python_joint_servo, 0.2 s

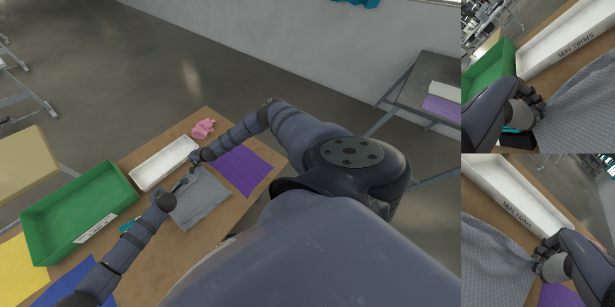R joints 62 35 -114 81 12 -32 90, 549 -177 58, 2 1 -100, 97 23 2, 0, tips 17 44 122, 22 58 125, 4 55 124, -13 51 122, -27 53 110. L joints 31 15 -75 82 -5 -74 89, 487 39 54, 3 0 -100, -97 -24 -3, 0, tips 16 -43 123, 22 -55 126, 4 -53 124, -13 -49 121, -27 -52 110. Torso joints 901. Base. Head -40 56. Camera 105 -46 800, 43 -36 -83, -64 -77 0
right.servo_j([1.083, 0.617, -1.995, 1.408, 0.208, -0.562, 1.575])
right.gripper.move(0.000)
right.move_thumb(0.017, 0.044, 0.122)
right.move_index(0.022, 0.058, 0.125)
right.move_middle(0.004, 0.055, 0.124)
right.move_ring(-0.013, 0.051, 0.122)
right.move_little(-0.027, 0.053, 0.110)
left.servo_j([0.536, 0.270, -1.314, 1.434, -0.092, -1.292, 1.555])
left.gripper.move(0.000)
left.move_thumb(0.016, -0.043, 0.123)
left.move_index(0.022, -0.055, 0.126)
left.move_middle(0.004, -0.053, 0.124)
left.move_ring(-0.013, -0.049, 0.121)
left.move_little(-0.027, -0.052, 0.110)
torso.move(0.901)
base.move(0.000, 0.000, 0.000)
head.move(-0.695, 0.976)

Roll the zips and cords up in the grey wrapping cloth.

right.servo_j([1.167, 0.681, -2.024, 1.560, 0.252, -0.642, 1.574])
right.move_thumb(0.018, 0.056, 0.117)
right.move_index(0.021, 0.047, 0.121)
right.move_middle(0.004, 0.051, 0.123)
right.move_ring(-0.013, 0.052, 0.122)
left.servo_j([0.563, 0.312, -1.316, 1.565, -0.052, -1.376, 1.526])
left.move_thumb(0.017, -0.053, 0.119)
left.move_index(0.021, -0.046, 0.122)
left.move_middle(0.004, -0.051, 0.123)
left.move_little(-0.027, -0.051, 0.110)
torso.move(0.902)
